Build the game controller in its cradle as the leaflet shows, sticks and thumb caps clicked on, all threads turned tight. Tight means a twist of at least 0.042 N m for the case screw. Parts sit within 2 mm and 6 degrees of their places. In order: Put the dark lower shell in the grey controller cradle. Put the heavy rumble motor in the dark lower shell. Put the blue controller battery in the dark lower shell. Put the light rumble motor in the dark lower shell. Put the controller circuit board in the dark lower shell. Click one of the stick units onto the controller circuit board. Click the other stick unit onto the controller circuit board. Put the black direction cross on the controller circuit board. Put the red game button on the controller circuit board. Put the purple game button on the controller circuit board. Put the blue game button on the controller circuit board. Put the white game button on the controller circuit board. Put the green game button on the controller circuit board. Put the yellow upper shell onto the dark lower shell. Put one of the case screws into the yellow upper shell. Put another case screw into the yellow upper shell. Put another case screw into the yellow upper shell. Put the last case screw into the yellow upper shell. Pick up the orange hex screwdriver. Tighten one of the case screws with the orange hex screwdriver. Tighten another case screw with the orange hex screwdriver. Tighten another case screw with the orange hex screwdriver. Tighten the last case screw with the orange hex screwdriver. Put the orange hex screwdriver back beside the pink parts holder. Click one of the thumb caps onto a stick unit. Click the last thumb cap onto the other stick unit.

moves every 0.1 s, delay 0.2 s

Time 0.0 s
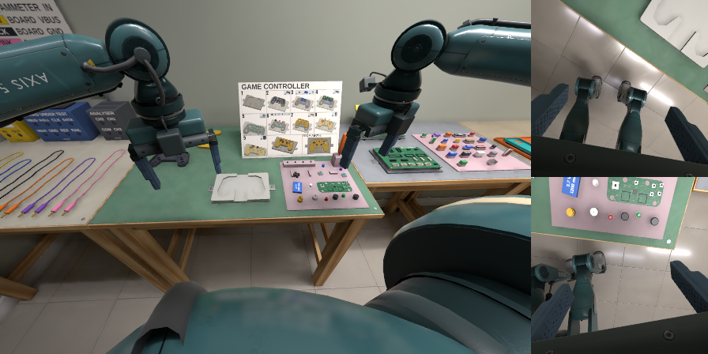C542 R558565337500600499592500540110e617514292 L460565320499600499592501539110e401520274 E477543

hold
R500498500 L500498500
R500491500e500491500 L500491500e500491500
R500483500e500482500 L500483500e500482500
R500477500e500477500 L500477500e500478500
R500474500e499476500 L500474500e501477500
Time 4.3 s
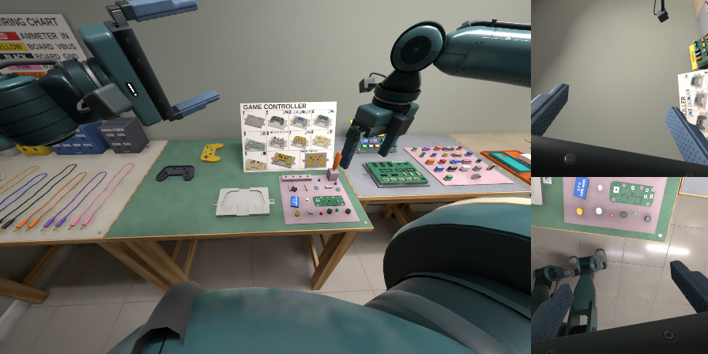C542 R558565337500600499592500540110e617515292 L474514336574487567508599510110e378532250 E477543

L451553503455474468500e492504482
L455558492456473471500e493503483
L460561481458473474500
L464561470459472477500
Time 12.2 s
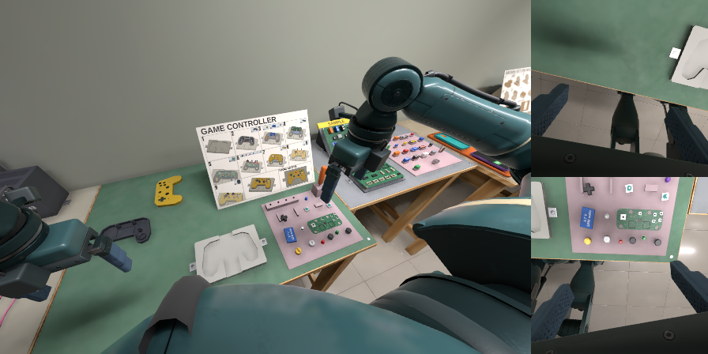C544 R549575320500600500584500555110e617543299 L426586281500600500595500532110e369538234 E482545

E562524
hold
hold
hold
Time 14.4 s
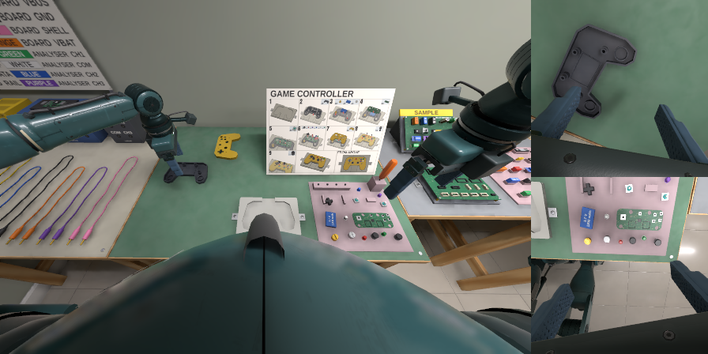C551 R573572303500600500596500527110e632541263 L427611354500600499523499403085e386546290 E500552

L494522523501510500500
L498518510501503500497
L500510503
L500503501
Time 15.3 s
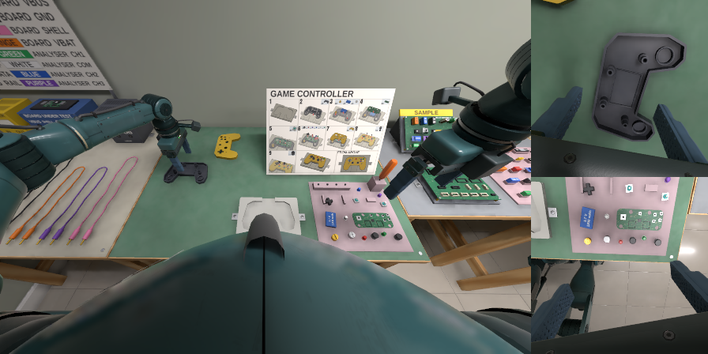C551 R573573303500600500596500527110e632541263 L423623367500600500498500400082e397552298 E500552

L500515499
L500515500e503504500
L500515500e504503501
L500515500
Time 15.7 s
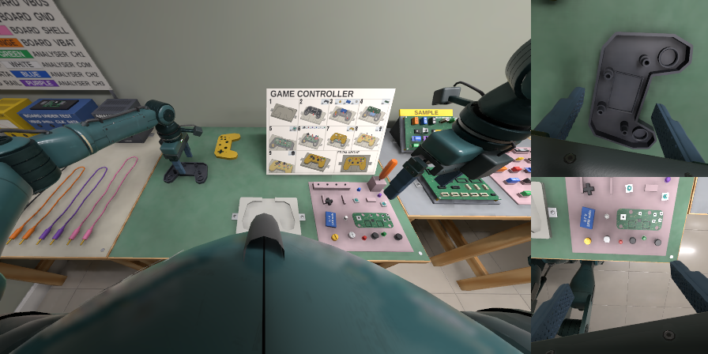C551 R573573303500600500596500527110e632541263 L423628367500600500498500400077e398554298 E500552

L500513500
L500509500
hold
L500501500
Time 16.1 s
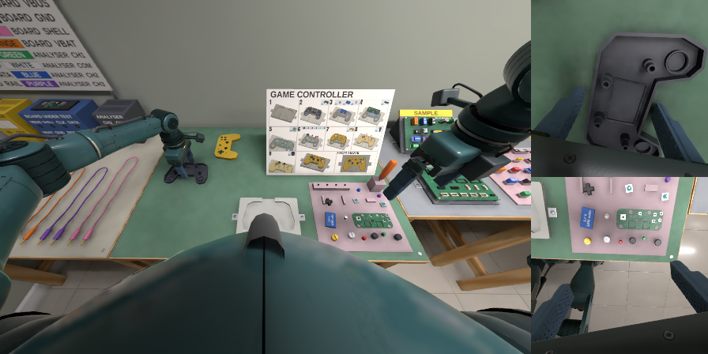C551 R573573303500600500596500527110e632541263 L423635366500600500498500400077e400557299 E500552

L500500500500500500482
hold
L500500500
hold
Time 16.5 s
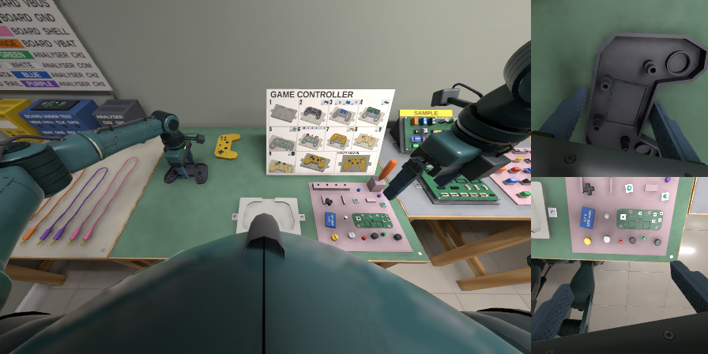C551 R573573303500600500596500527110e632541263 L423636366500600500498500400067e400557299 E500552

hold
hold
L501491500
L504483498
L515479491
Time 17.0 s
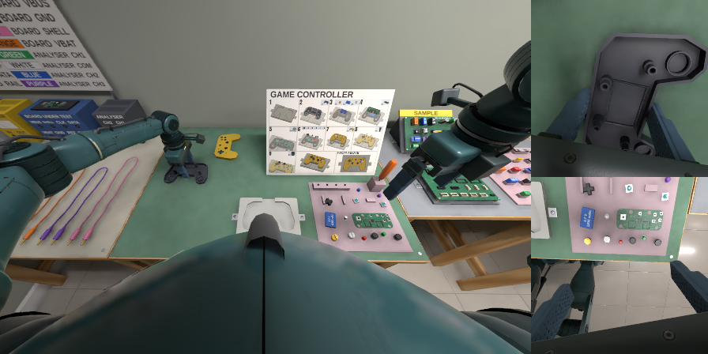C551 R573573303500600500596500527110e632541263 L423635366500600500498500400063e400557299 E500552

L528482483
L539488478
L544495474e501497502
L546498472
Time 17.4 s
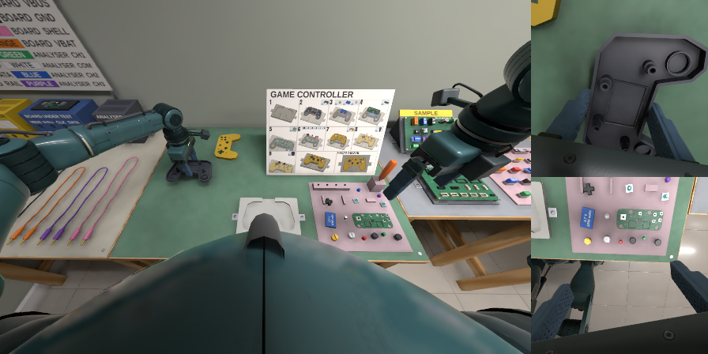C551 R573573303500600500596500527110e632541263 L434627360499600500498500400063e397554298 E500552

L547498473
L547499473500499500500
L547499473
L546498472
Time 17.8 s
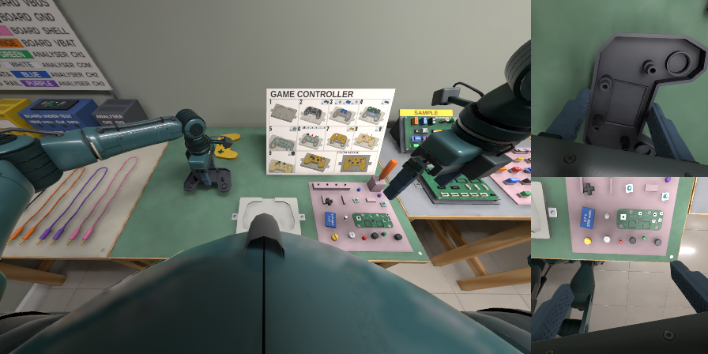C551 R573573303500600500596500527110e632541263 L453626350500600500498500400063e399554299 E500552

L546498473e520502511
L546498473e525501513
L546498473
L546498473500499500500
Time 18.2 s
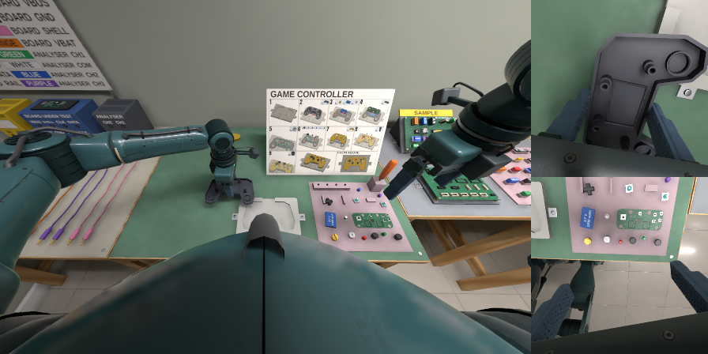C551 R573573303500600500596500527110e632541263 L473625338499600500499500400063e406556303 E500552

L546499473
L543501475
L537504478
L523509487
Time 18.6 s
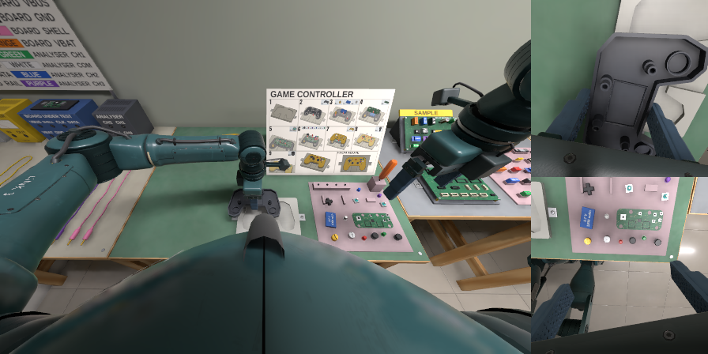C551 R573573303500600500596500527110e632541263 L494625326499600500500500400063e420558309 E500552

L509513495
L502509499
L500503500
hold
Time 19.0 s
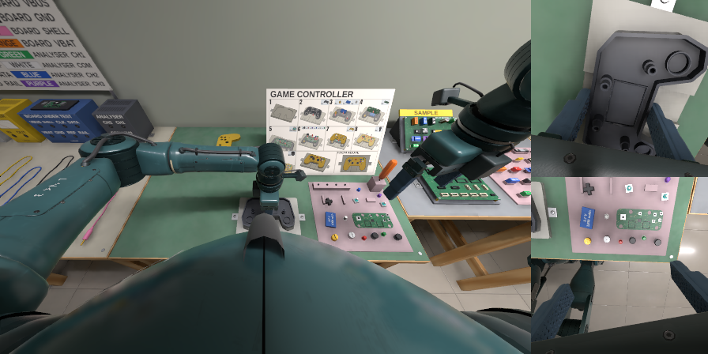C551 R573573303500600500596500527110e632541263 L502629321499600500500500400063e429562310 E500552

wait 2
L500502499
L500504499499500499500
L501505499
L500504500500500500500
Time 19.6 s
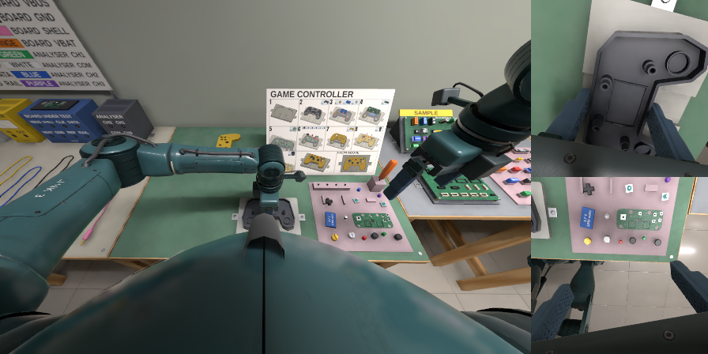C551 R573573303500600500596500527110e632541263 L502630321500600500500500400063e429563310 E500552

L500504500
L500504500
hold
hold
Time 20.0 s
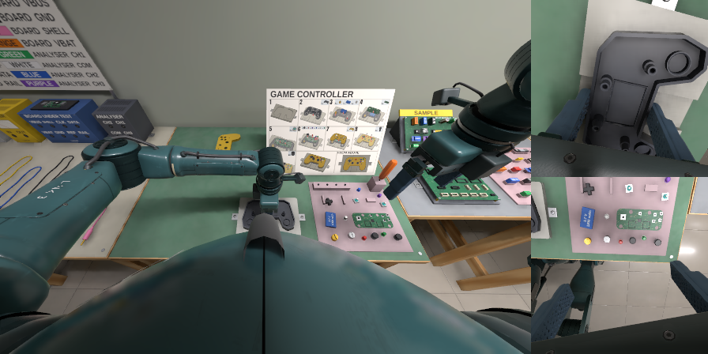C551 R573573303500600500596500527110e632541263 L502631321500600500500500400063e429564309 E500552

hold
L500501500
L500502500
L500502500
L500501500500500500512
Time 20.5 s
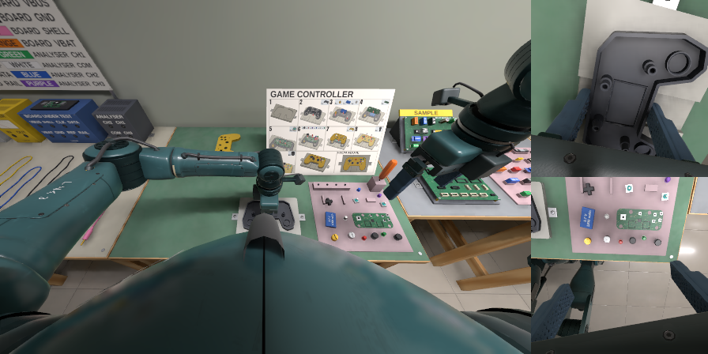C551 R573573303500600500596500527110e632541263 L502632321500600500500500400063e429564309 E500552

hold
hold
hold
hold
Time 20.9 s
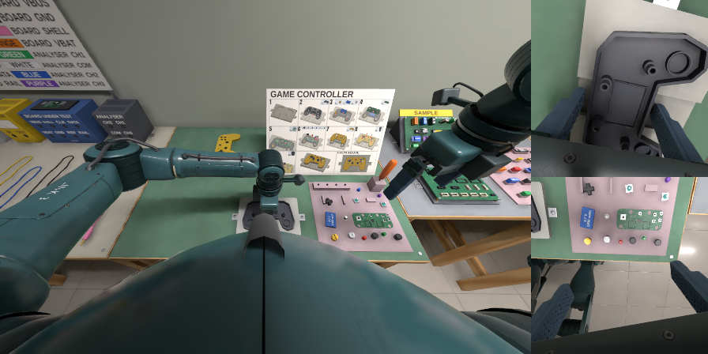C551 R573573303500600500596500527110e632541263 L502633321500600500500500400075e429564309 E500552

hold
R496508499500503500496 L500490500
R492518499500507500484 L498480500500499500500
R488527499500513500500 L487474503500495500500e485485502
R485532498500519500480 L474473506500490500500e473483499
R484532498500523500500 L460476510500480500500e462486493
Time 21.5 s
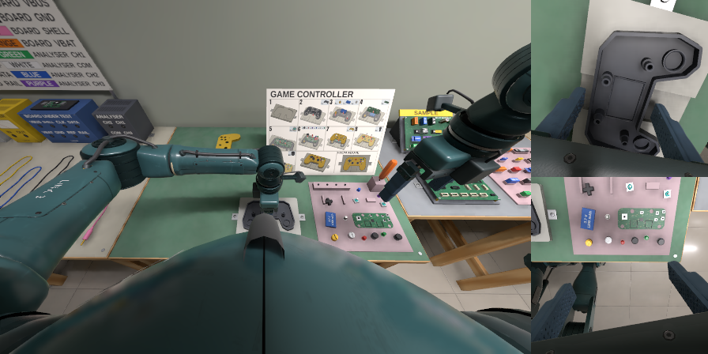C551 R571577303500600500597500523100e632542263 L502628321500600500500500400075e428562310 E500552

R485530498500524500481 L450483512500470500500e455490487
R486529498500525500500 L447487513500462500500
R487528498500525500481 L446487513499457500500
R487527498500525500500 L447487513499455500500
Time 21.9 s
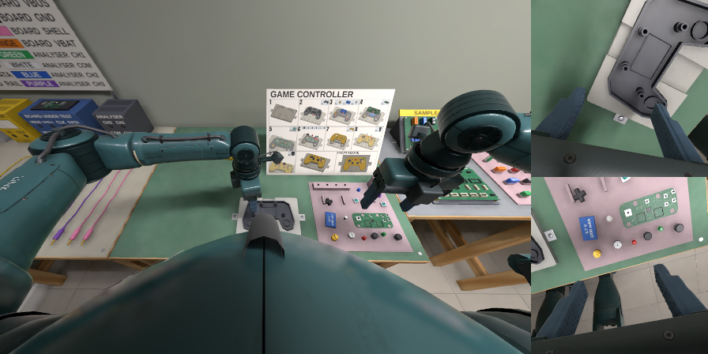C551 R565590302500600500600500490071e630547267 L486618325500600500530500404075e413556307 E500552

R487528498500525500481 L447487513500454500500
R486530498500525500500 L447487512500455501500
R485532498500524500486 L447487512500459501500e471489476
R484536498500521501500 L451488512500467500500e476489478
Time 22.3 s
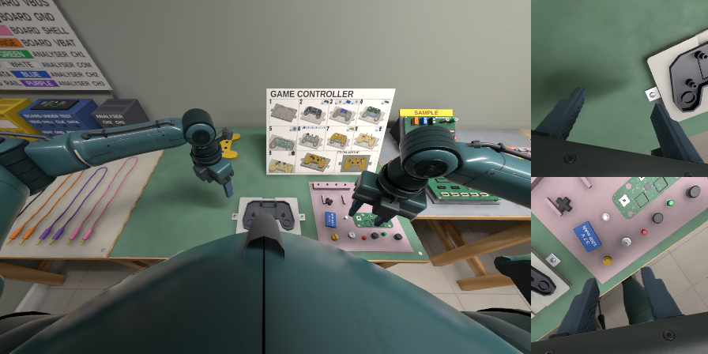C551 R559603301501600499589499454044e627554271 L462612331501600500583499444075e395553296 E500552

R485537498500517500500 L457489511500476500500e480491480
R491531499500510500500 L468492508500485500500e487494486
R497521500 L480495505500492500500e492496491
R499511500 L490497502e497496497
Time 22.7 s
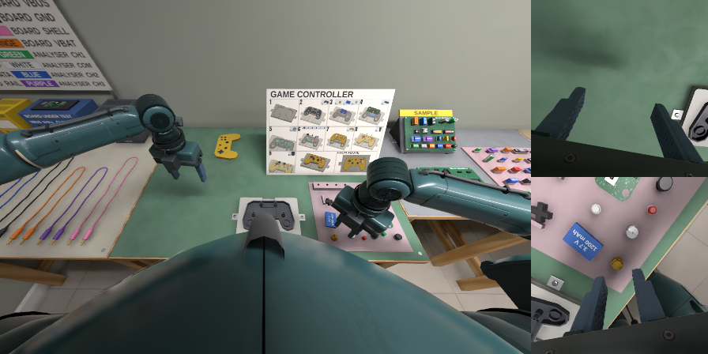C551 R552619300501600499569499428030e622564274 L440607335500600500600500493075e384550286 E500552

L497499501e499499499
hold
hold
hold
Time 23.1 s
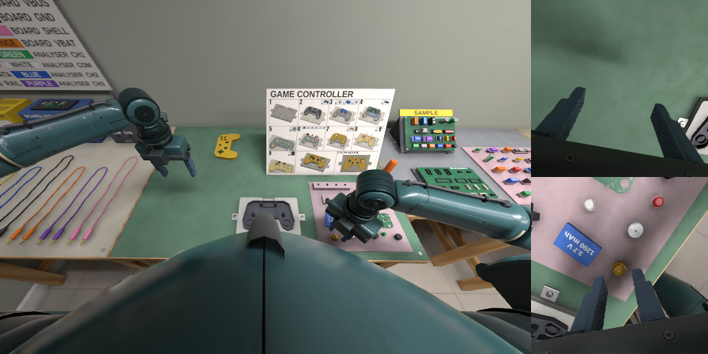C551 R551624300500600499567499426030e621567274 L435606337500600500600500500075e381548283 E500552

hold
hold
R500506500500500500494
R501512500
R501514500
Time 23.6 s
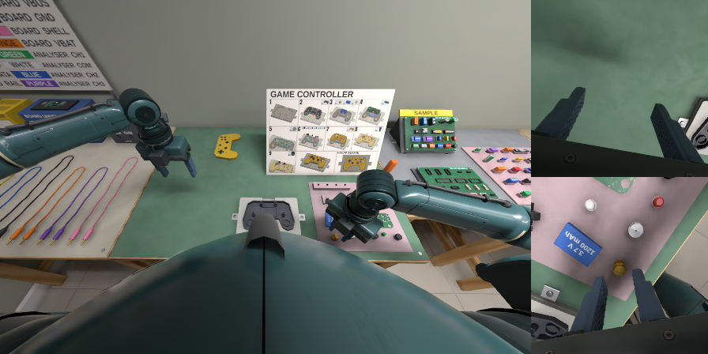C551 R551625300500600499567499426030e621567274 L435606337500600500600500500075e382548283 E500552

R500513500
R500511500
R500508500
R500504500
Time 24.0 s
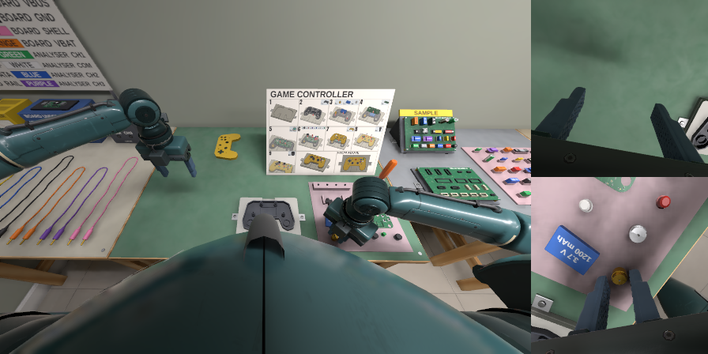C551 R551631300500600499567499426024e621569273 L435606337500600500600500500075e382548283 E500552

hold
hold
R500500500500500501490
hold
hold
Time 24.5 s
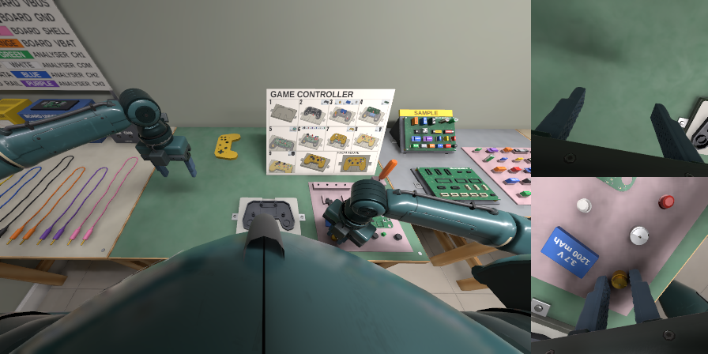C551 R551632300500600499567499426024e621570273 L435606337500600500600500500075e382548283 E500552

hold
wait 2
R500492500
R496483501500499500500
R483480503500494500500
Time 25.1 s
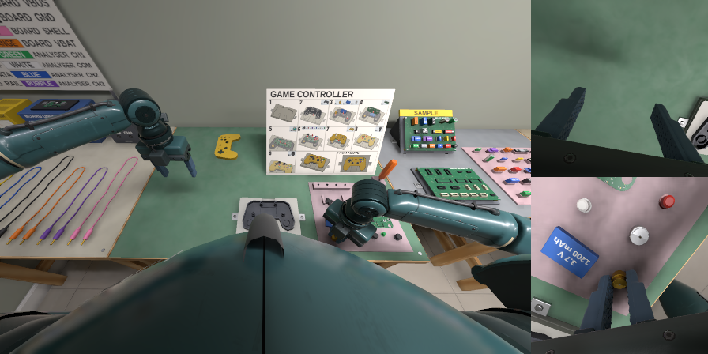C551 R551632300499600499567499426017e621569272 L435606337500600500600500500075e382548283 E500552

R469482505500488500500
R457488508500480500500e466513538 L500500500500499500500
R450495509500472500500e458513542
R448498509500465500500e454511540
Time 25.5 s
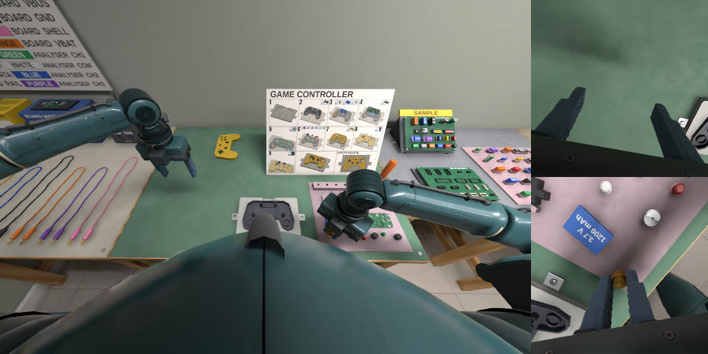C551 R544624301499600499574500433017e616571279 L435606337500600500600500500075e381548283 E500552

R447498509500462500500e452506537
R447498509500461501500
R447498509500460501500
R448498509500463501500
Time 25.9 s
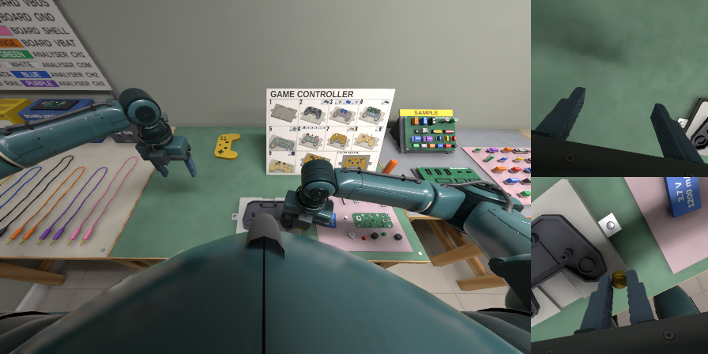C551 R522623304500600498597499476017e596575296 L435606337500600500600500501075e382548283 E500552

R449498509500467501500
R453501508500474501500
R461504506501482501500
R476509504501491500500
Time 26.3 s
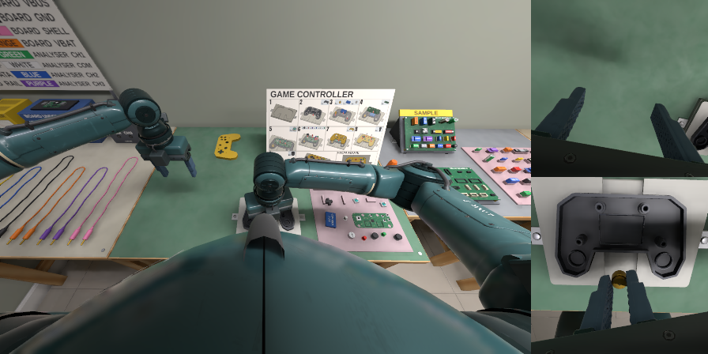C551 R499622308500600498595500532017e574574307 L435606337500600500600500501075e382548283 E500552

R490513502500497500500
R498510501
hold
hold
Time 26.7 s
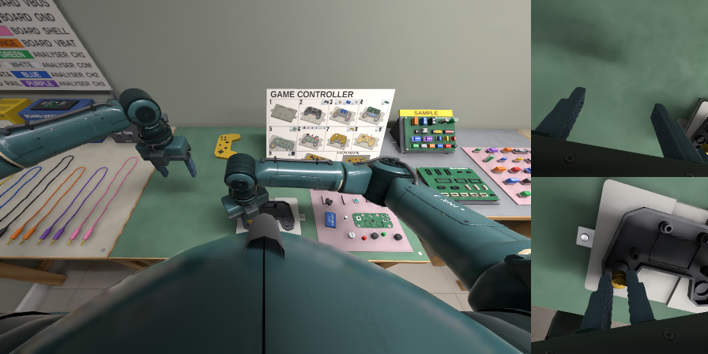C551 R487626310501600498588500548017e562574308 L435606337500600500600500500075e382548283 E500552

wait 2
R501501501
R501503501
R501504501
R500504500
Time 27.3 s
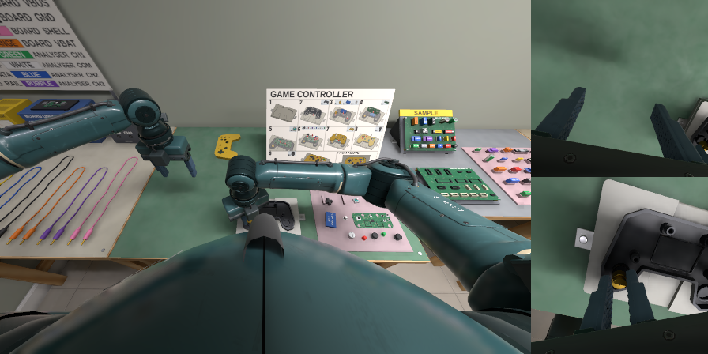C551 R487627310500600498588501548017e562575308 L435606337500600500600500500075e382548283 E500552

R500504500
R500504500
hold
hold
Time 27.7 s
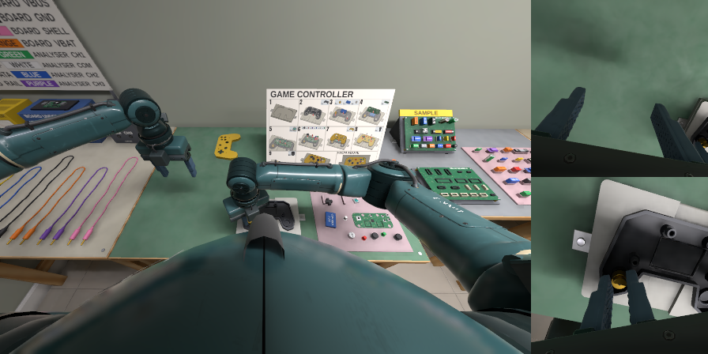C551 R487629310500600498588501548017e562575308 L435606337500600500600500501075e382548283 E500552

hold
R500501500
hold
hold
R500500499500500500510
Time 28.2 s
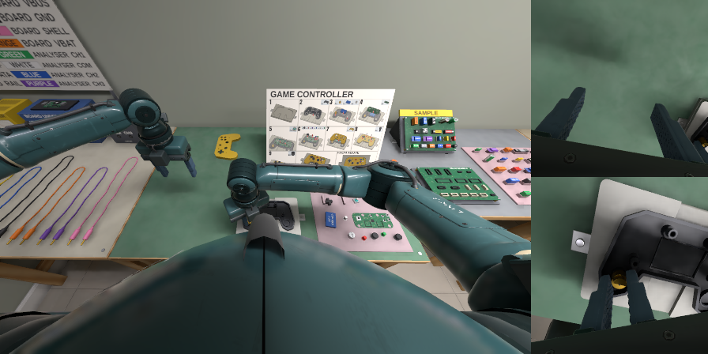C551 R488629310500600498588501548017e563576307 L435606337500600500600500501075e382548283 E500552

R500500499500500500506
R500500500
hold
hold
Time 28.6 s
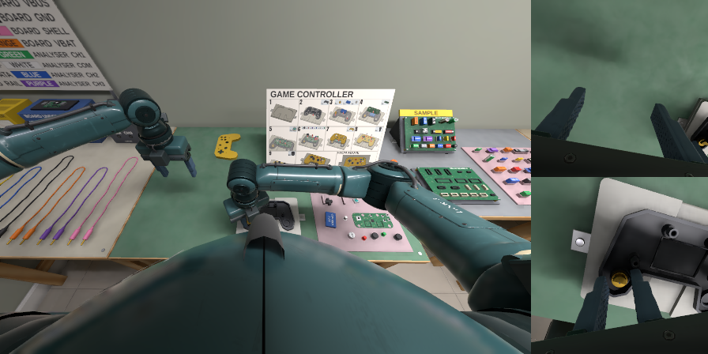C551 R487629310500600498588501548023e563576307 L435606337500600500600500500075e382548283 E500552

hold
R500491500
R503483500500499500503
R514479501500497500500e514487506
R528479502500494500508
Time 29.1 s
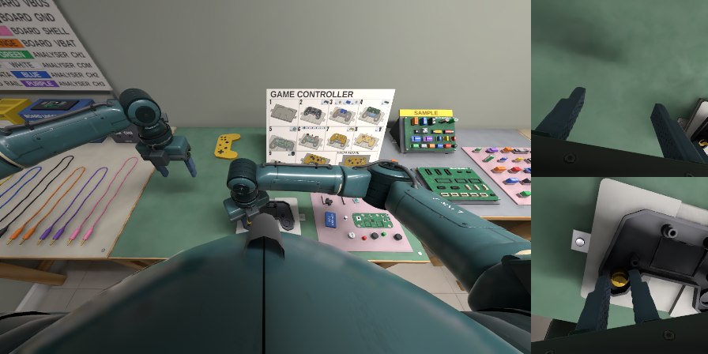C551 R488628310500600498588501548023e562575308 L435606337500600500600500500075e382548283 E500552

R541487502500487500500
R549497502500481500509
R553501502500477500500
R554500503500474499510
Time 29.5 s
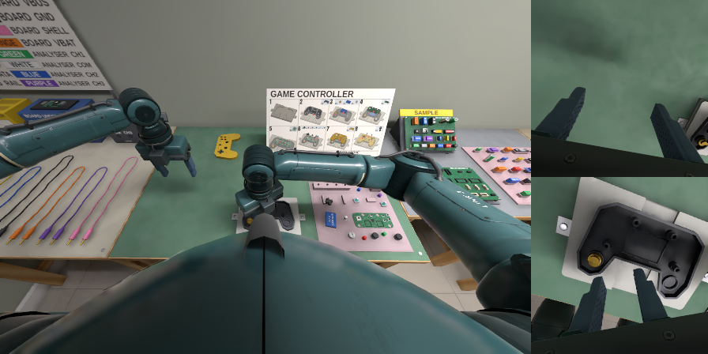C551 R499620311500600499582501557032e574570309 L435606337500600500600500500075e382548283 E500552

R553500503500473499500
R553500503500472500508
R553500502500474500500
R553501502500477500504
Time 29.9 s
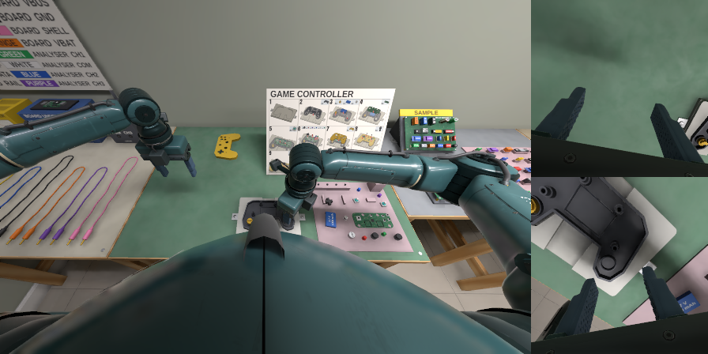C551 R522620313500600499555500583051e596564302 L435606337500600500600500500075e382548283 E500552

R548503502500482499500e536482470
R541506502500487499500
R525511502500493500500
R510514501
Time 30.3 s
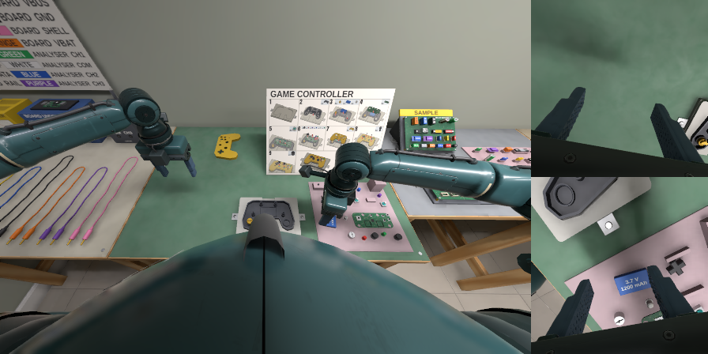C551 R545621314500600499524501597062e615557289 L435606337500600500600500500075e381548283 E500552

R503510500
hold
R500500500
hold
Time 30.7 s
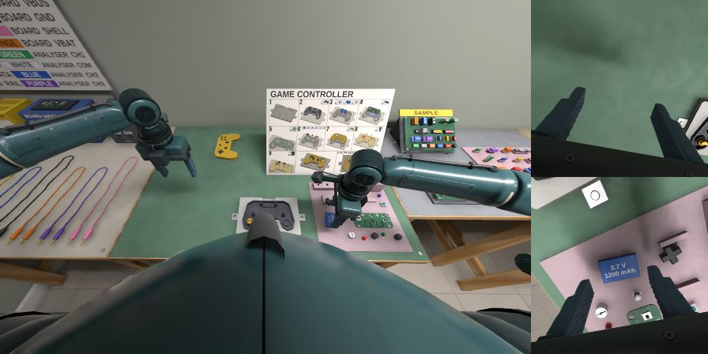C551 R552625314500600499518501598062e619556284 L435606337500600500600500501075e382548283 E500552

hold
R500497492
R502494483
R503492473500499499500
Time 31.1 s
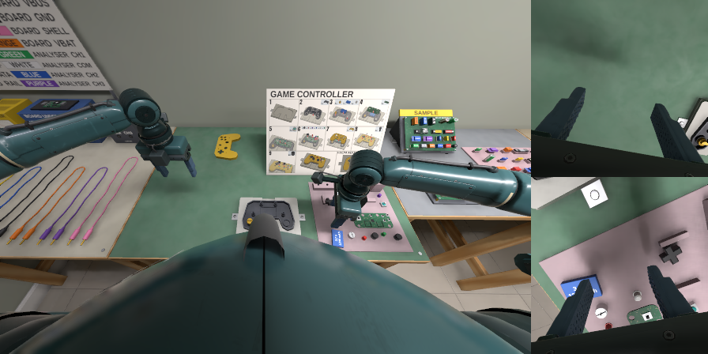C551 R552625314500600499518501598062e619556284 L435606337500600500600500500075e382548283 E500552

R503494468
R503502476500499500500
R502510489
R500509496
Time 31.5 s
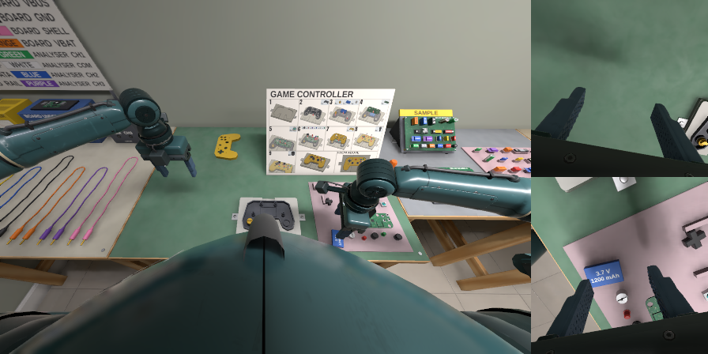C551 R553623304501600500517500599062e622555279 L435606337500600500600500500075e382548283 E500552

hold
hold
hold
hold
